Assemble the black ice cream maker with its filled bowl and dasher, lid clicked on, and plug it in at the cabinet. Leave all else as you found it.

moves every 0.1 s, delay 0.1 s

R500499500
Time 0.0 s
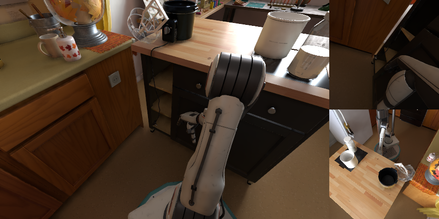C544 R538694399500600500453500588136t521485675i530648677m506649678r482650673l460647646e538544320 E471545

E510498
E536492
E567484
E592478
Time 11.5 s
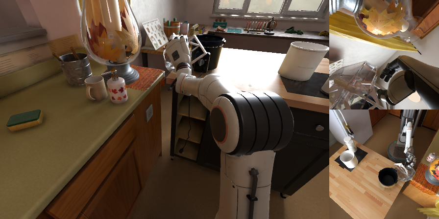C537 R526556467537501593439425525036t521538677i533595678m509595678r486557594l469555585e537542299 E500538

R505499511
R505500511
R504498506
hold
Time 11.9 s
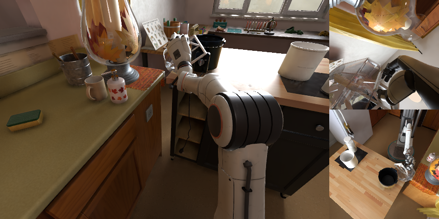C537 R528556472537501593439425525036t521538677i533595678m509595678r486557594l469555585e537545304 E500538

hold
Rt500503500i500497500m500497500
Rt500505500i500494500m500494500
Rt500505500
Rt500505500i500494500m500494500
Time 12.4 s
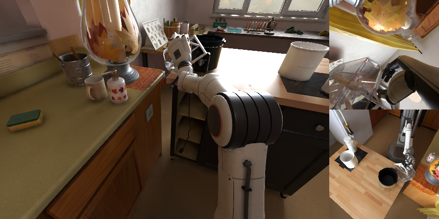C537 R528556472537501593439425525031t521540677i533592678m509592678r486557594l469555585e538545304 E500538

Rt500504500i500494500m500494500
Rt500504500i500494500m500494500
Rt500504500i500494500m500494500
Rt500504500i500494500m500494500
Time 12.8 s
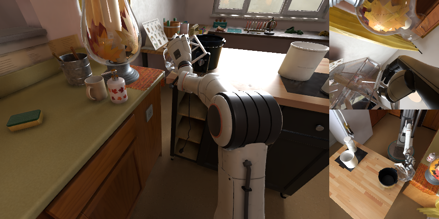C537 R528556472537501593439425525018t521546677i533585678m509584678r486557594l469555585e537545304 E500538

Rt500504500i500494500m500494500
Rt500504500i500498499m500500499
Rt500503499i500497499m500498498l501500499
Rt501508497i499495498m500495497r500501497l501501497
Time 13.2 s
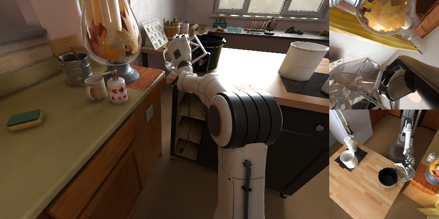C537 R528556472537501593439425525010t522549677i534580679m509581679r486557594l469555585e537545304 E500538

Rt501511496i498492497m500492497r500500496l501501496
Rr500500496l501501496
Rt501511497r500500496l501501496
Rr500500496l501501496
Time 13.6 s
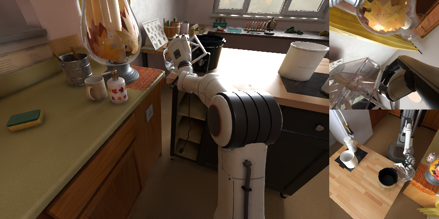C537 R528556472537501593439425525008t522550676i533579678m509579678r486557590l470556581e537545304 E500538

Rr500501496
Rr500501496l500501497
hold
R501499499r499501496l500501497
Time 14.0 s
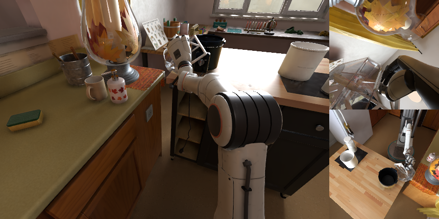C537 R528556472537501593439425525008t522550676i533579678m509579678r486558585l470558576e537545304 E500538

R505495497
R510491496r499501497l500501497
R513488495
R513486494t500512496i499494498m499495498r500502498
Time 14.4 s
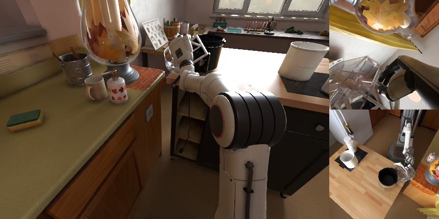C537 R530554471537501593439425525008t522549676i533579678m509579678r486559581l469559573e538544303 E500538

R513486494
R513486494
R518483492
R525478490500500501500
